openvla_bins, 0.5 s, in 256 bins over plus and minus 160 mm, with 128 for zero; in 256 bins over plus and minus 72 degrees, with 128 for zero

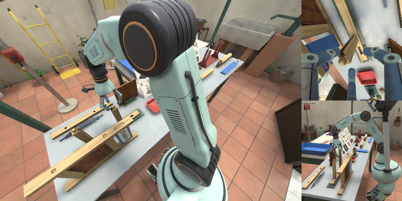R -221 19 577, 5 76 65, 25 -64 73, 57, tips 0 -37 147, 31 18 146, -32 18 146. Base. Head -41 52. Camera 1520, 0 -62 -79

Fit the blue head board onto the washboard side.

160 96 115 119 132 149 190 128 109 128 146 138 128 111 138 128 128 128 128 128 128
